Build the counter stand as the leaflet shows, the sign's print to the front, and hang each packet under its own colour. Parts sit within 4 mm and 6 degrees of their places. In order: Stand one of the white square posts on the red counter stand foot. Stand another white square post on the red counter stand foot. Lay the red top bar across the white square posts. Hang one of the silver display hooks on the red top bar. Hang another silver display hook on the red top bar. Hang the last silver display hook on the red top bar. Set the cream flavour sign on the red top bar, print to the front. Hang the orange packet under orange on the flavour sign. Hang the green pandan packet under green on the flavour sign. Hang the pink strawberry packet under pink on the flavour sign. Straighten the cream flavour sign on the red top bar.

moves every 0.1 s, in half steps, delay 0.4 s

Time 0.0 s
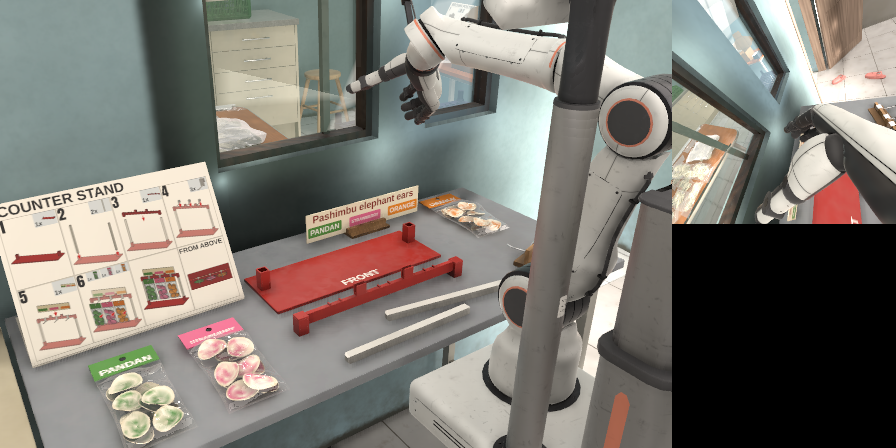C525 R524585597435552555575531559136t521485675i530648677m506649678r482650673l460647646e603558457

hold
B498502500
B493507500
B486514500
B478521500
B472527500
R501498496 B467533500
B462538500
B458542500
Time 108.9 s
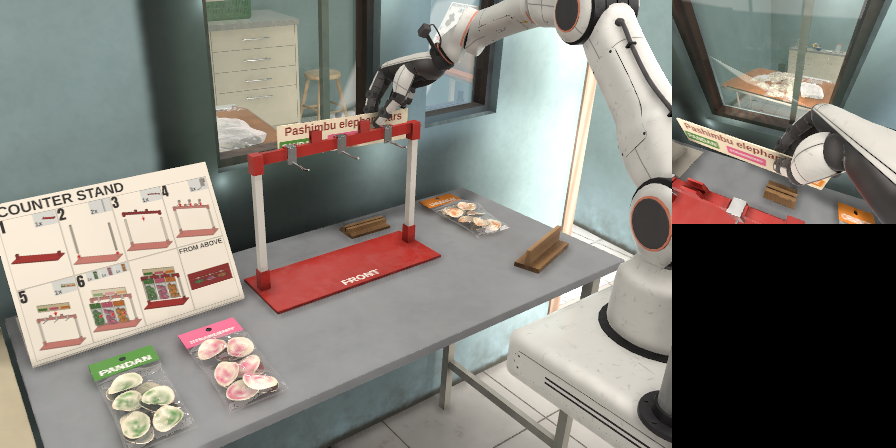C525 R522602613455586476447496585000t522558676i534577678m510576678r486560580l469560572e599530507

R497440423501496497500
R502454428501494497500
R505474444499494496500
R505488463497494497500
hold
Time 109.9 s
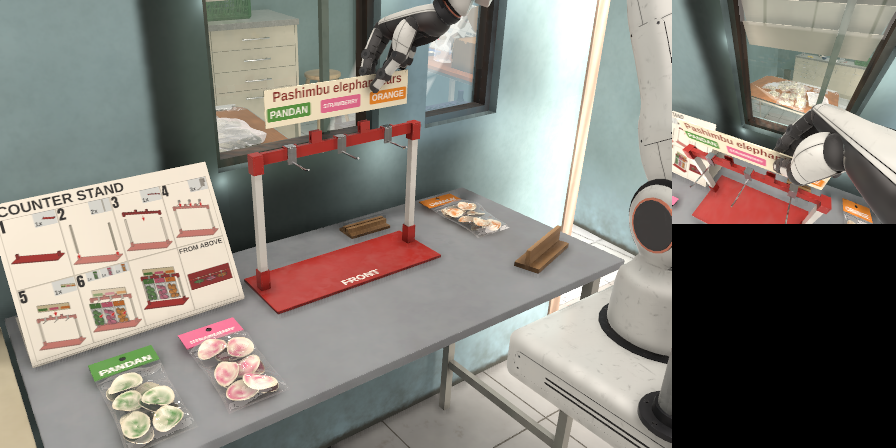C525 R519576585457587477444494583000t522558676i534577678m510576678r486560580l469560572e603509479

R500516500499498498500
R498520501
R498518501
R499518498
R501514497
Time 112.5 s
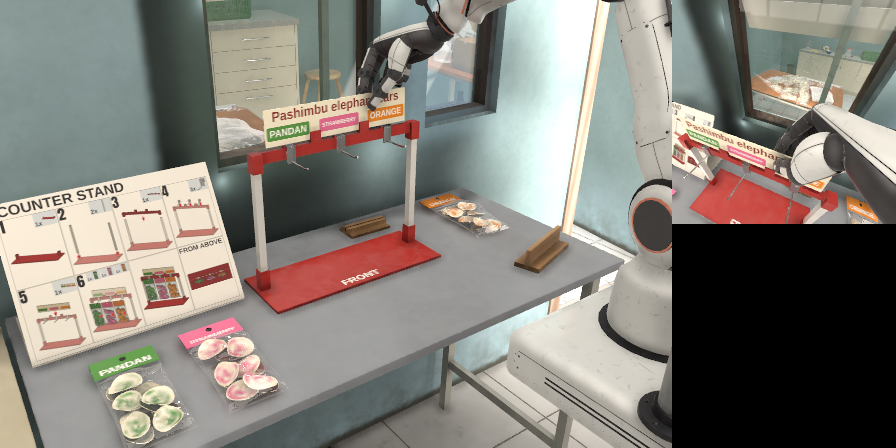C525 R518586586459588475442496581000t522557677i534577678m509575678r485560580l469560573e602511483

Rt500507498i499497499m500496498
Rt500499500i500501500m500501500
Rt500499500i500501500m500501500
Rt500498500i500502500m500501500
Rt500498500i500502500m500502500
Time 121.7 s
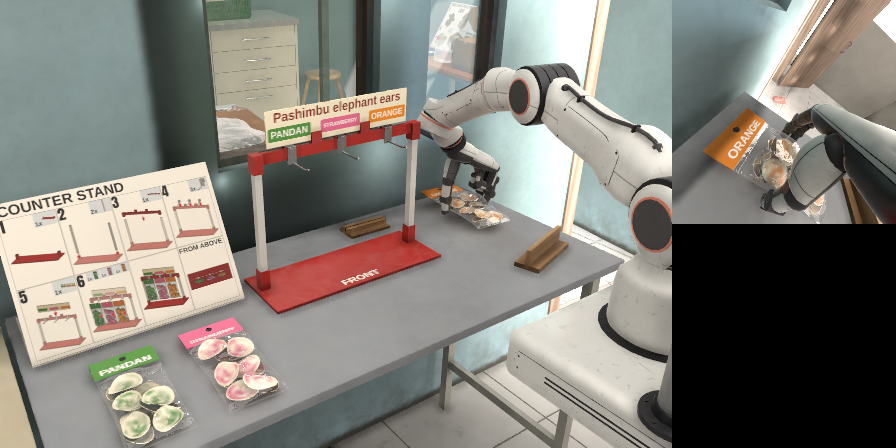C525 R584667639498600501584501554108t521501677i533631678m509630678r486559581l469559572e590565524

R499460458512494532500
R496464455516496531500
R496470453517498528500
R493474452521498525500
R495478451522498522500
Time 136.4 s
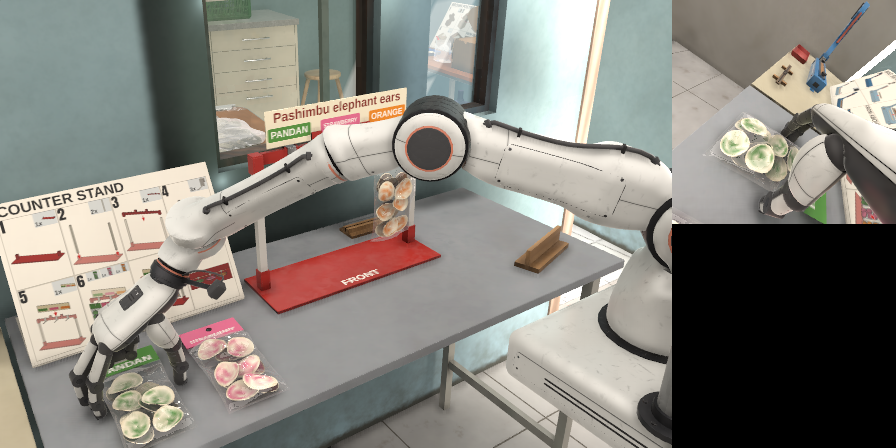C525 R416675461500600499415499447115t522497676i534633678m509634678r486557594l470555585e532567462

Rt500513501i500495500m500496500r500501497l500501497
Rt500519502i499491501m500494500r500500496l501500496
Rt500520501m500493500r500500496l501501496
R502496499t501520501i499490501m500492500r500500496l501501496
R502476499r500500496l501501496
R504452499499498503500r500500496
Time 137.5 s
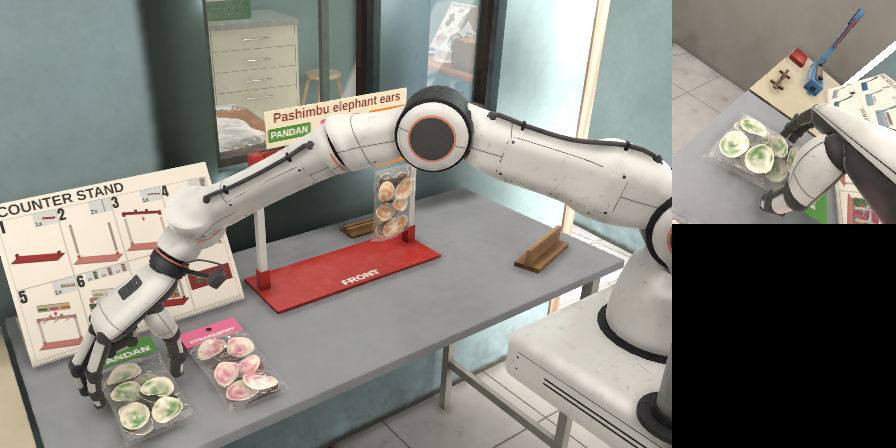C525 R416669461498600499416498446108t521501676i534629678m509630678r486557586l471557577e533563462

R543462528507496515500
R543472528508496512500r500502498l500501499
R541476529510496512500
R543478528510496512500
R543480528512498511500
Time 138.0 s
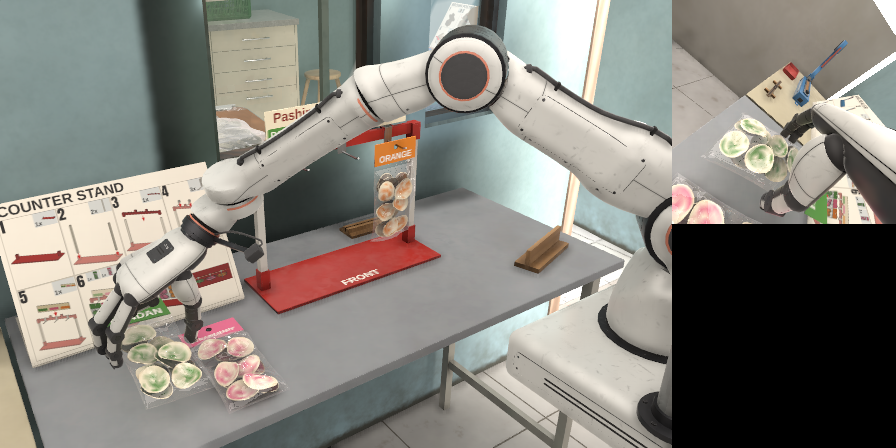C525 R424655467482598504419488443108t521501676i534629678m509630678r486558581l469559573e543543463

R543484528512498511500
R543484528512498511500
R543484528512498511500
R543484528512498511500
R542486526514498512500
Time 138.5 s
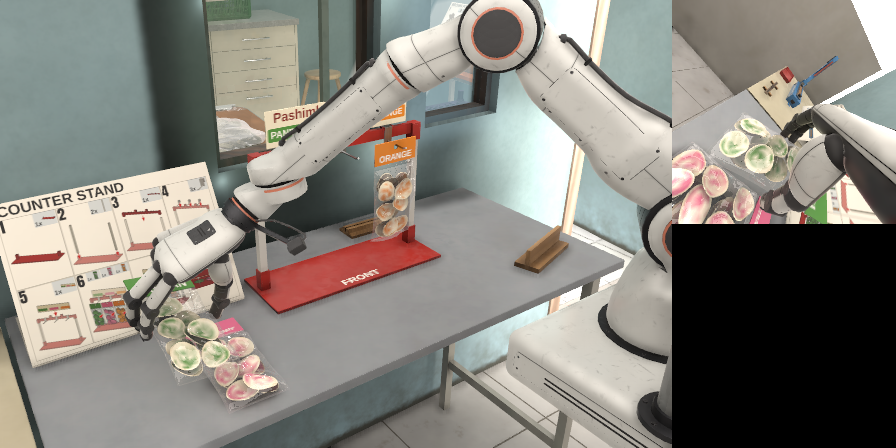C525 R434649476470594513422483439108t521501676i534629678m509630678r486560580l469560572e553530464

R542488526514498512500
R545488528514500510500
R545486530516500512500
R547486529517500514500
R547488529517500514500
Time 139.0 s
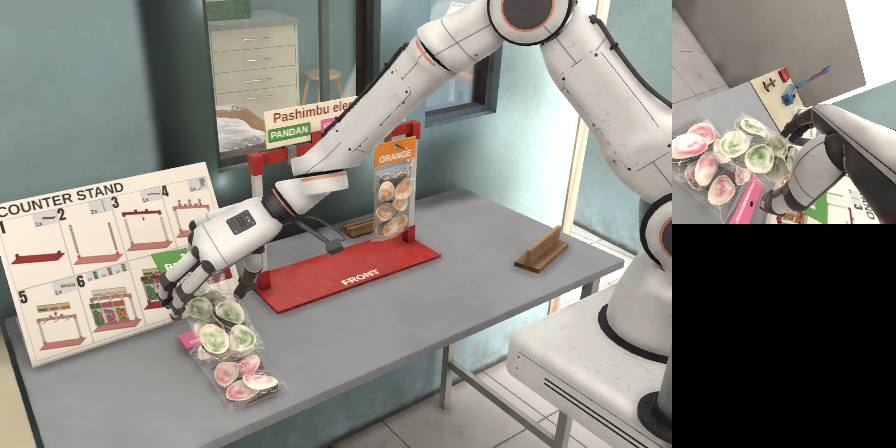C525 R444645484458587523426481436108t521501676i534629678m509630678r486560580l469560572e562522465

R548488531519502513500
R550488532521504514500
R554488531524504515500
R557488534524504517500
R558490536527506519500
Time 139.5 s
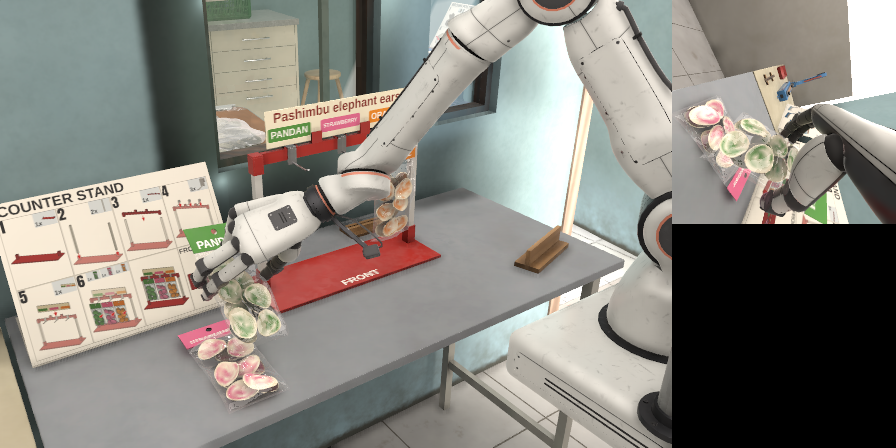C525 R456641493447576536428482433108t521501676i534629678m509630678r486560580l469560572e571516465

R558490536529508520500
R558492536531510517500
R556494537531510517500
R553498540531512517500
R549502543532512515500
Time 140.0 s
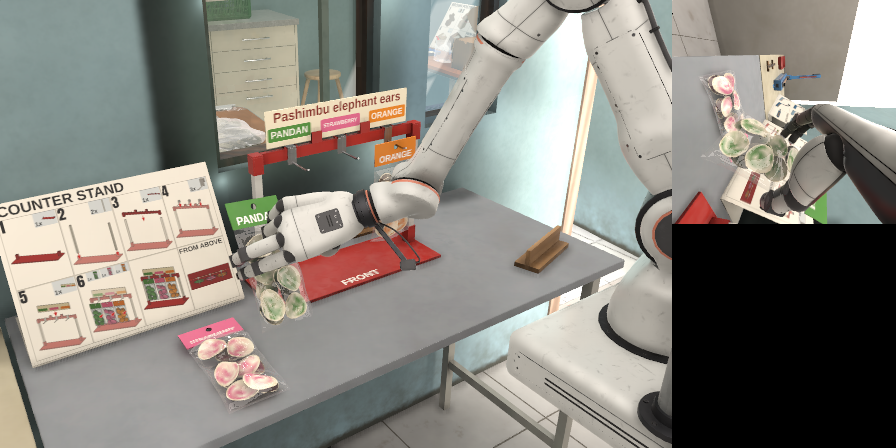C525 R471637503437556554428485432108t521501676i534629678m509630678r486560580l469560572e578513466

R544502551532514515500
R537504562530514516500
R524506574530514514500
R512508582529514512500
R500508571521512508500
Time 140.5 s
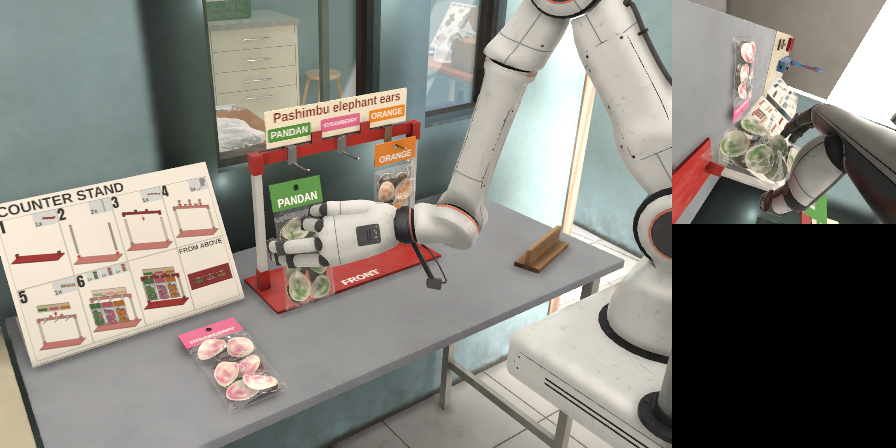C525 R485634515436527572424492436108t521501676i534629678m509630678r486560580l469560572e577515471

R495506550514508504500
R497500522
R499500504503500501500
hold
hold
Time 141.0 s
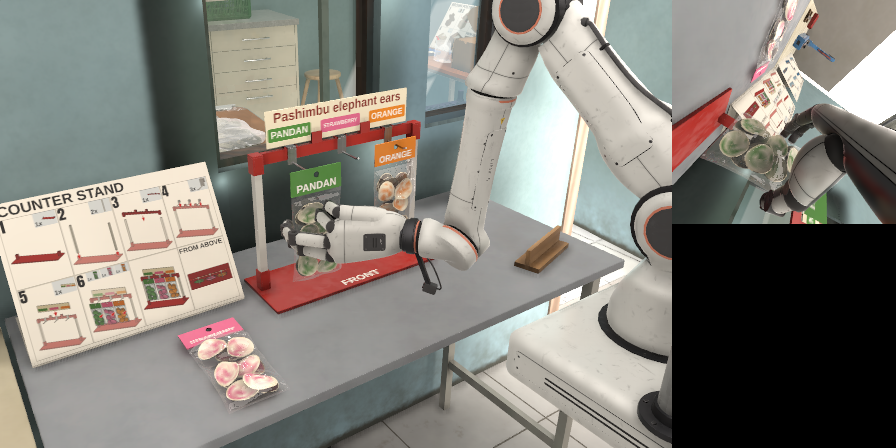C525 R489635535444503583417499444108t521501676i534629678m509630678r486560580l469560572e570526485

R492496507499498503500
R483496514497496503500
R483500518
R489502518
R491502518498500501500
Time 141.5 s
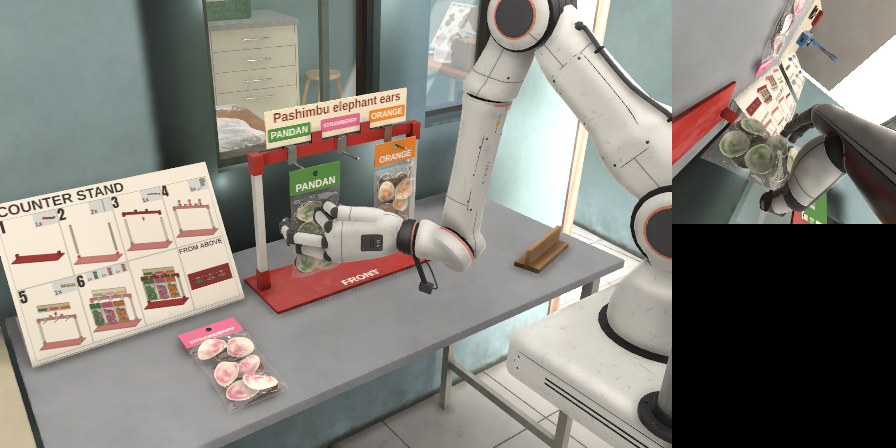C525 R488635537444501583417499444108t522501676i534629678m509630678r486560580l469560572e569529487

R491502518
R488500521
R485498524
R485498524
R489502518
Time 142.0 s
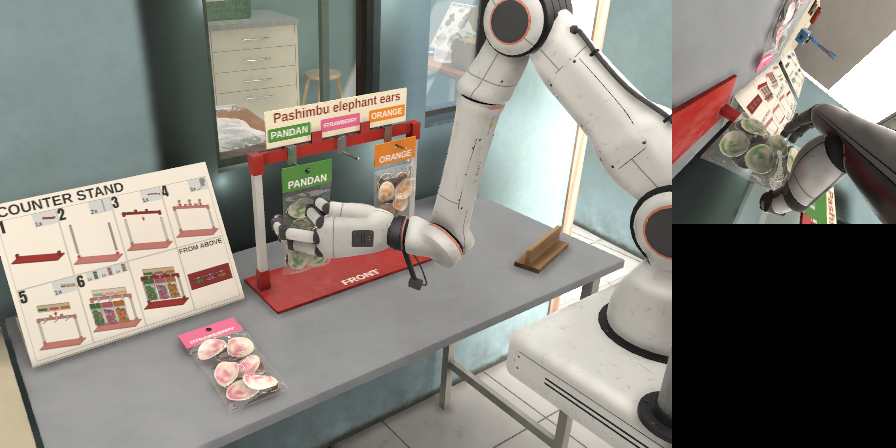C525 R484636542443502582418497443108t521501676i534629678m509630678r486560580l469560572e568531489

R497500509
hold
hold
R502498499
Rt501514501i500492500m499494500r500501500
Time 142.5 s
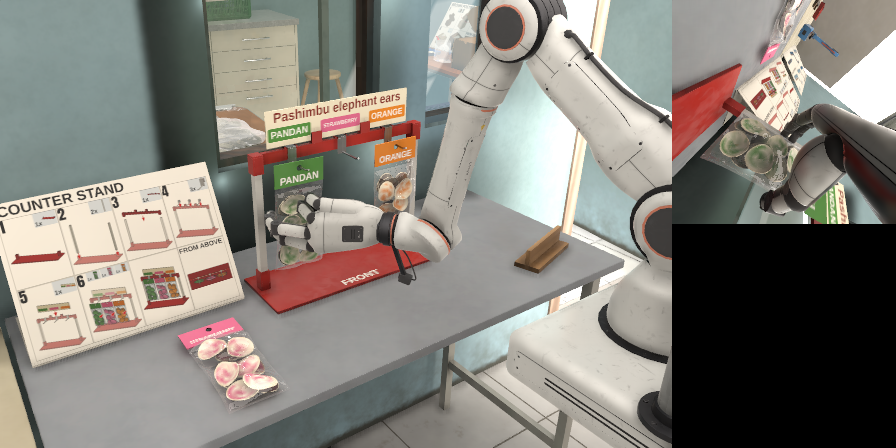C525 R479636548443502582418497443108t522501676i534629678m509630678r486560580l469560572e567533491

Rt500505500i500497500m500498500
Rt500499500i500501500m500501500r500499500
Rt500499500i500501500m500501500r500499500
Rt500499500i500502500m500502500
Rt500498500i500503500m500503500
Rt500495500i500506500m500506500r500500502l500499502
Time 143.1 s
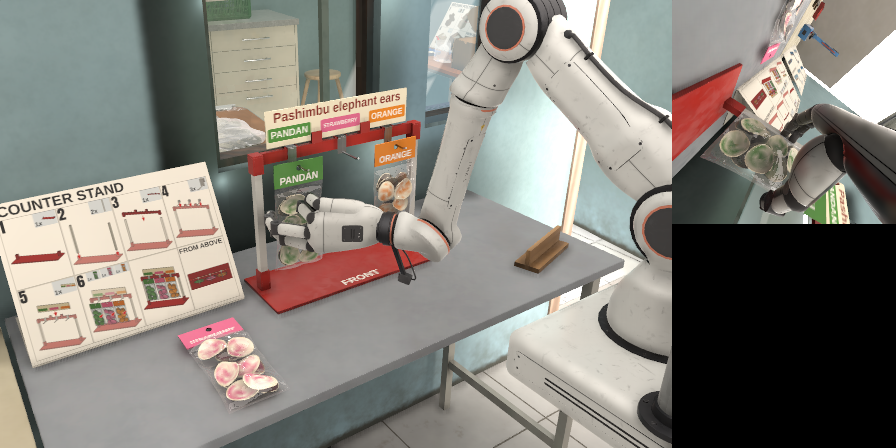C525 R479636549443502582418497443109t522500676i534630678m509630678r486560580l469560572e567533491

Rt500496500i500506500m500506500r500497504
Rt500499501r500498508l501497507
Rr500499506l501499504
Rr500500504l501498507
Rr500500503l501499506
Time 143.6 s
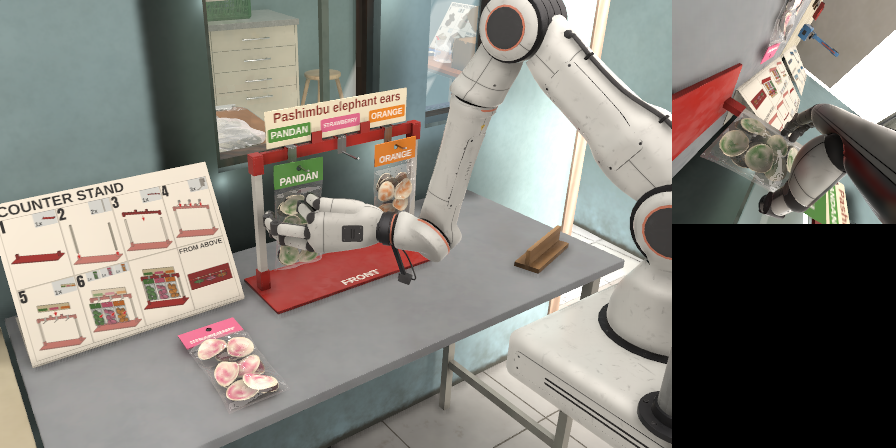C525 R479636549443502582418497443117t522496676i534634678m509634678r486559580l469559573e567533491

Rr500500503
Rr500500503
Rr500500503l500500501
R505498496r500500503
R515498481
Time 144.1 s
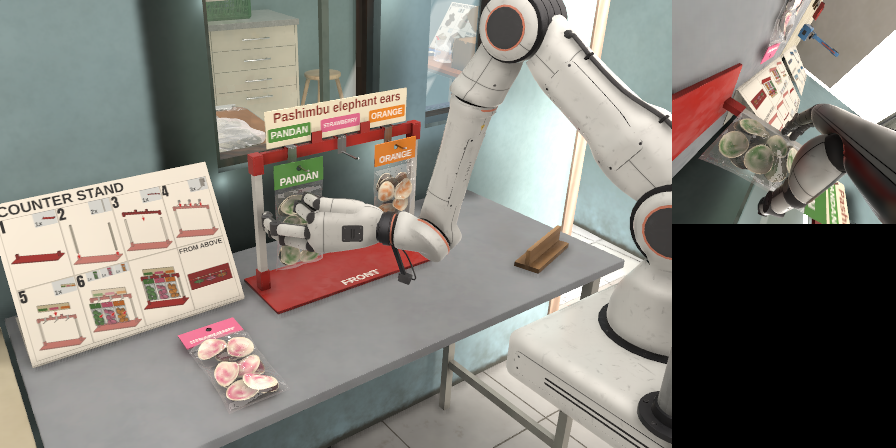C525 R479636549443502582418497443122t521495677i534638678m509638678r486557589l470556582e567533491

R524498465
R530498457
R530498455497498499500
R522498457487496494500
R513500460475492489500
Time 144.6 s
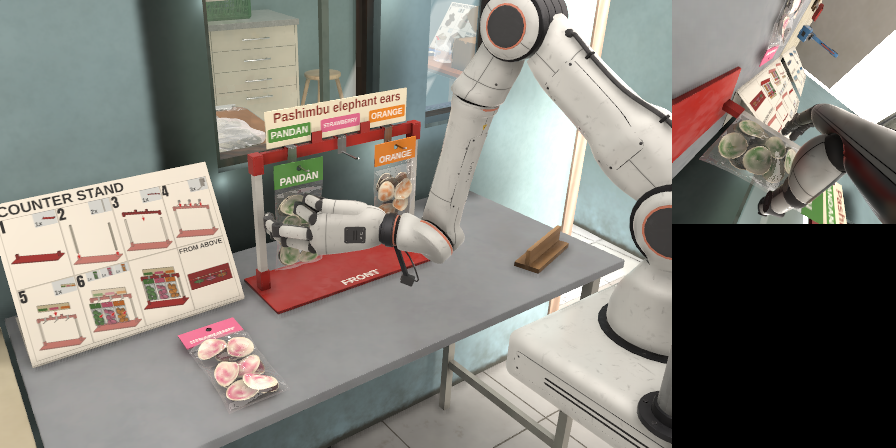C525 R481636546443502582418497443122t521495677i534638678m509638678r486557594l470556584e567533491

R501502462470490486500
R493504464467492483500
R485506465467492483500
R481506466467490483500
R477508467469492483500
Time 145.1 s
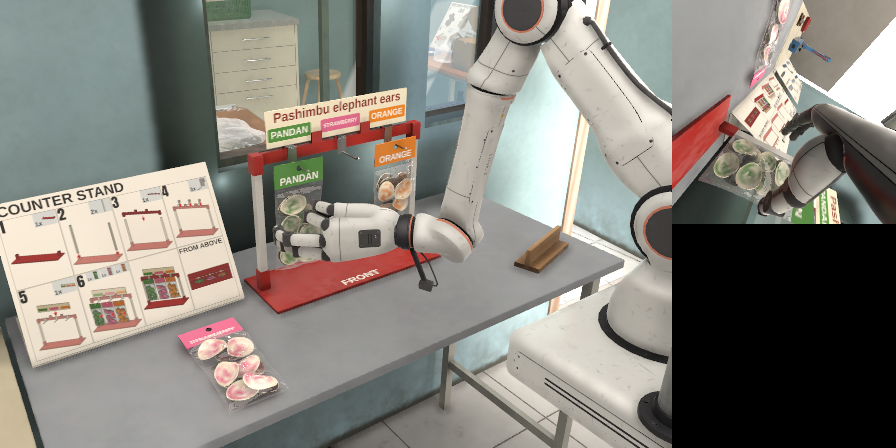C525 R486637534440515578420494440122t521495677i534638678m509638678r486557594l470556584e571526486

R475508468469492481500
R473510467469492481500
R473510467469494481500
R470510465469496481500
R470510465471496480500
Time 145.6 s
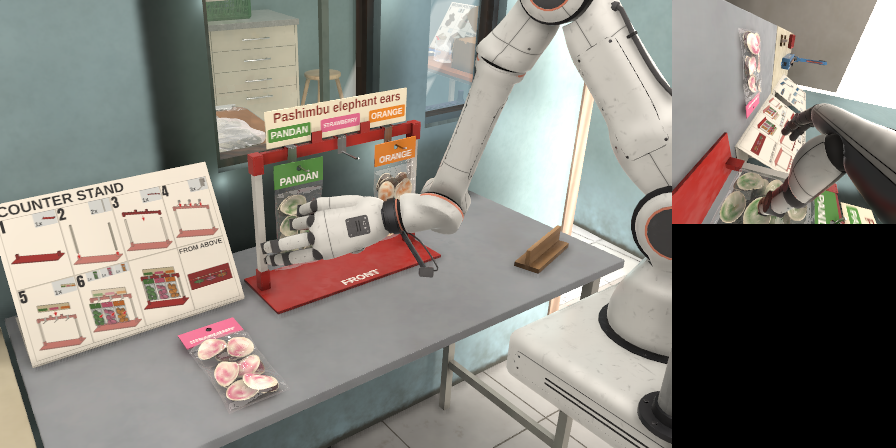C525 R480642524440547565423489437122t522495677i534638678m509638678r486557594l470556584e576518477

R472510465473496481500
R473510467476498483500
R473510467477498482500
R473512469478500484500
R476510470481500485500
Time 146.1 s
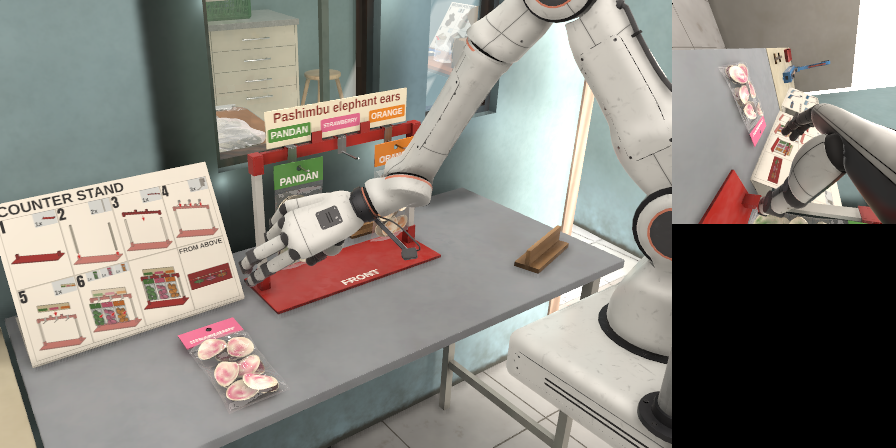C525 R472648514449573545424486437122t522495677i534638678m509638678r486557594l470556584e576517473

R478510469482500485500
R477510467482502485500
R477510467483502486500
R478510469483502486500
R478510471483502486500
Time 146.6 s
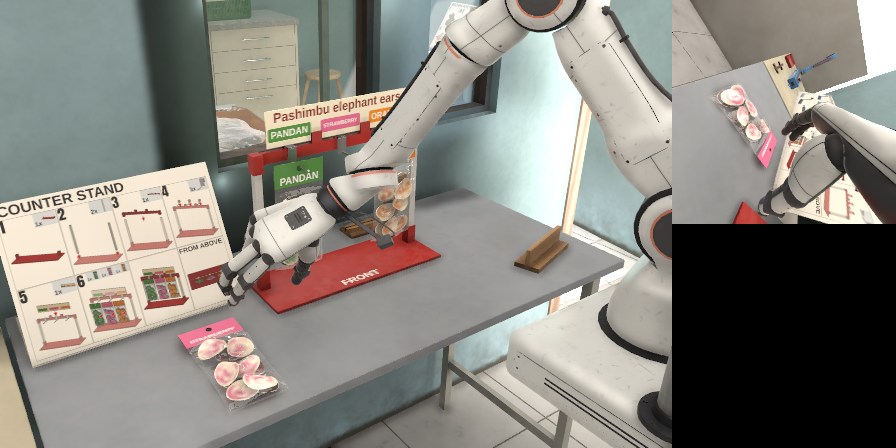C525 R465652504463588529422487439122t522495677i534638678m509638678r486557594l470556584e570519473

R476512470485502486500
R475512468487502485500
R477510467487502485500
R477510467485502486500
R478512469486504483500
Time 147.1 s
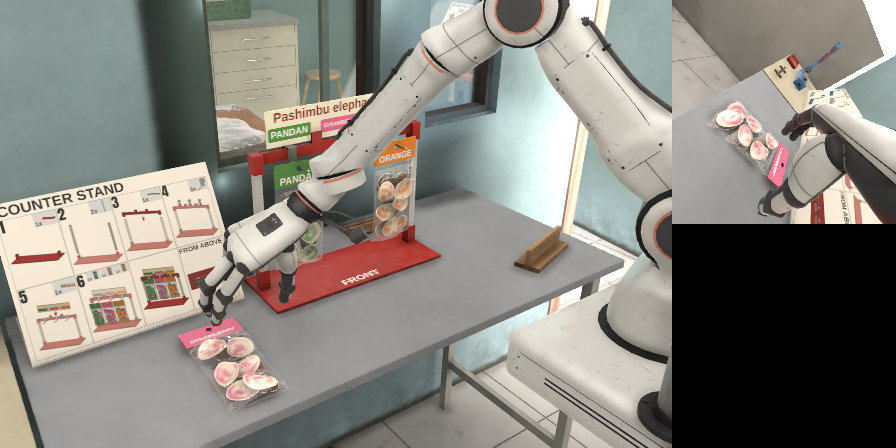C525 R459657495477596515419490443122t522495677i534638678m509638678r486557594l470556584e563524472

R478512471487504485500
R482508476490502488500
R489506485493502492500
R497502490
R503498495500500500500
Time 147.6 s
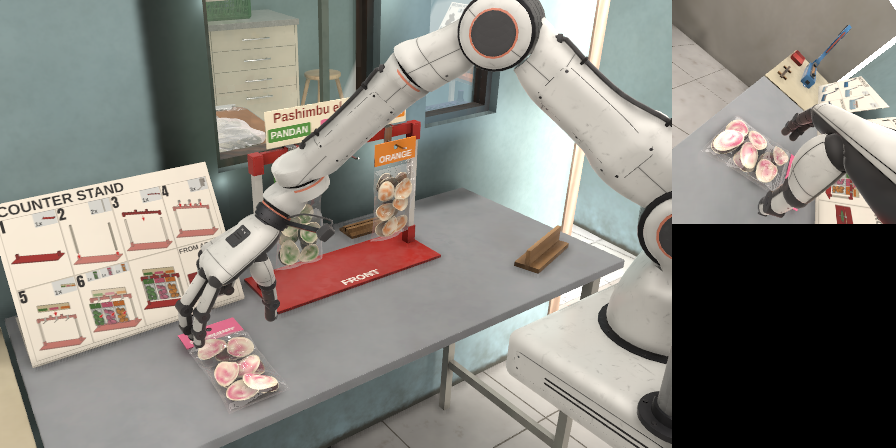C525 R453661486494600503416496446122t522495677i534638678m509638678r486557594l470556584e555532472

R502496499
hold
hold
hold
R502496499
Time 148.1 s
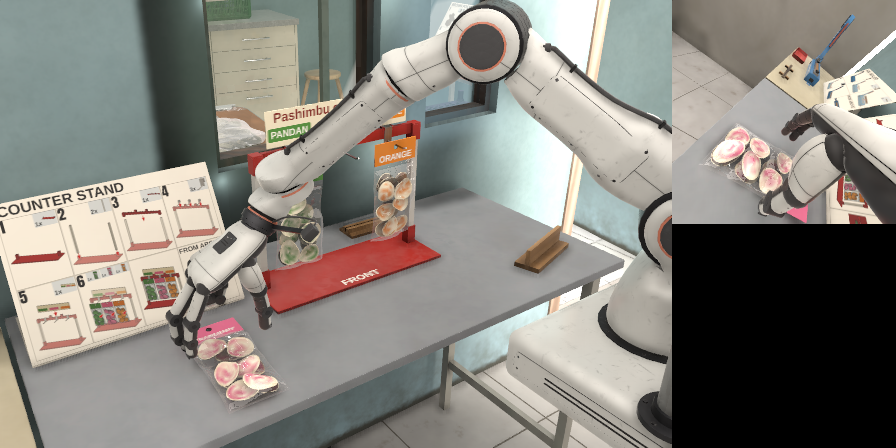C525 R451662483499600499415499447122t522495677i534638678m509638678r486557594l470556584e552536472

hold
R502496499
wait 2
R502518499
R503540497
R503552497
R502546499
R504538499
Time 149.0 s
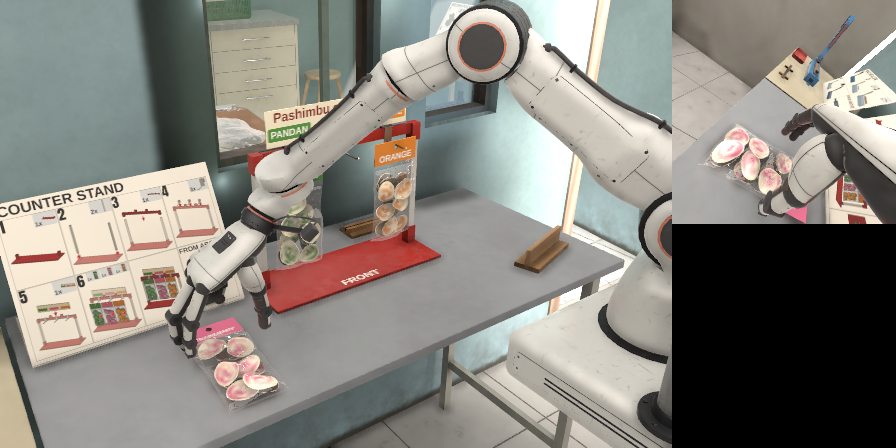C525 R450663483499600499415499447122t522495677i534638678m509638678r486557594l470556584e551536472

R504526499
R502512499
R504506501
R504506501
hold
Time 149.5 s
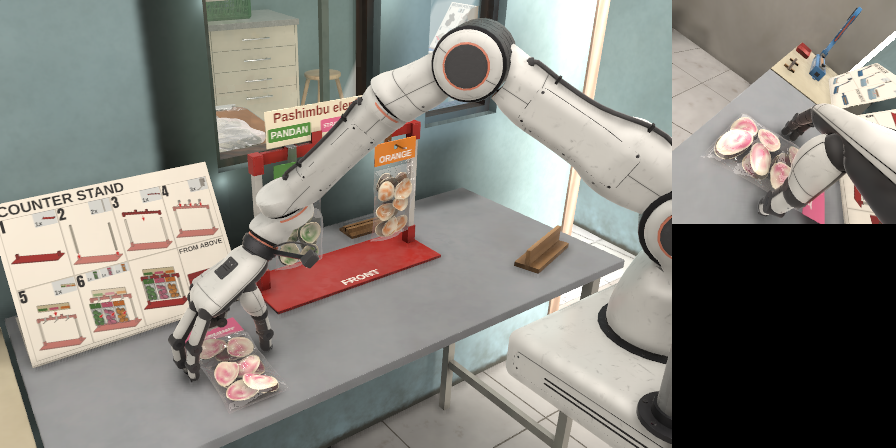C525 R450675482499600499415499447122t522495677i534638678m509638678r486557594l470556584e547542473

Rt499502499i500496500m500497500
R504502501t499504500i500494500m500494500
R504498501t499505500i500494500
Rt499508500i500494500m500494500
Ri500494500m500494500
Rt500507500i500494500m500495500
Rt500502501i500499501m500495501
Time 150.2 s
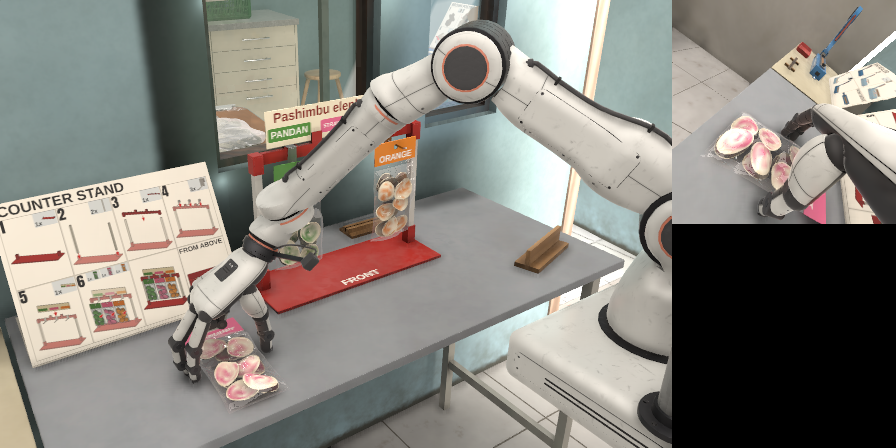C525 R450675483499600500415499447120t522494676i534634678m509637677r486557594l470556584e547543473

Rt500507501i500497500m500498500
Rt500514501i499494500m500496500r499501497l501500497
Rt501520501i499491500m500494499r500500496
Rt501520501m500493500r500500496l501501496
R502496499i499491501r500500496l501501496
R501474497r500500496
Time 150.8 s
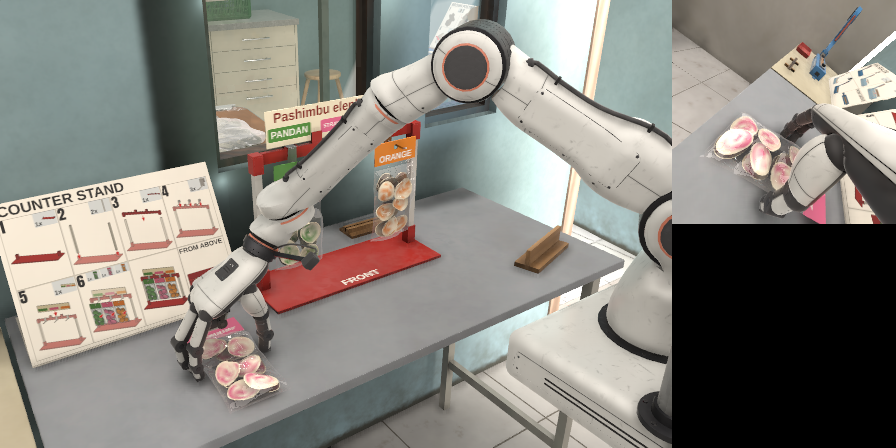C525 R450675483499600499415499447110t521498676i534629678m509629678r486557594l470556584e547543473

R504450499i499490501m499492500r500501496l500501497
R512436505503498510500r500501496l500501497
R525436511507494515500
R537440518510492518500i500490500r499501496l500501497
R545444521510494520500
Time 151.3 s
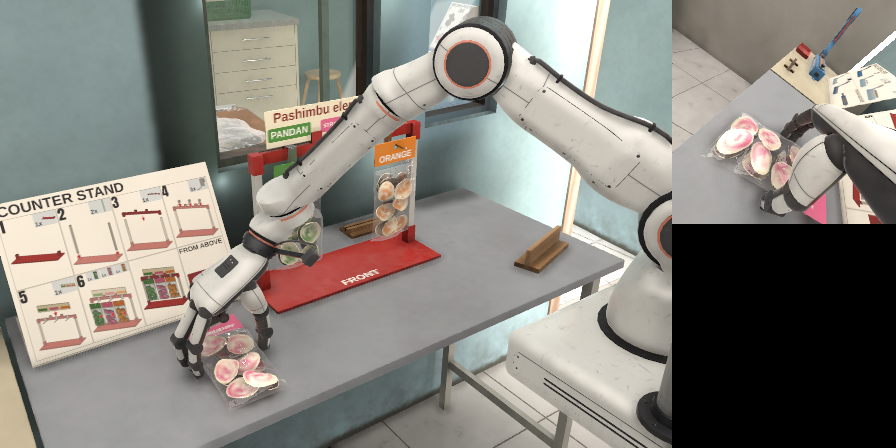C525 R450672483499600499415499447108t521500676i534629678m509630678r486557587l470557578e548542473

R550452526512494519500r499501497l500501497
R553460527514494517500
R553468529513494515500r500502498
R551472528514494517500
R553476529514494517500
